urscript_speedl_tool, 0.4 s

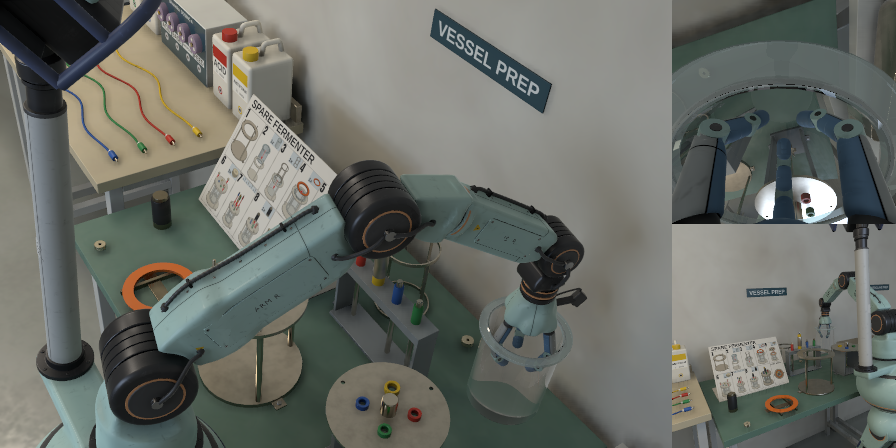R 408 1051 919, 1 100 -1, -19 -1 -98, 35, tips 0 -28 147, 22 12 146, -21 12 146. Base. Camera 2036, 5 65 76, 100 -8 0

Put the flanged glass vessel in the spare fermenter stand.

speedl(in_tool([-0.081, 0.045, -0.178, 0.01, 0.00, -1.50]), a=5)
rq_move(71)
set_thumb([0.000, 0.002, -0.001])
set_index([0.000, 0.000, 0.000])
set_middle([0.000, 0.000, 0.000])
set_base([0.000, 0.000, 0.000])
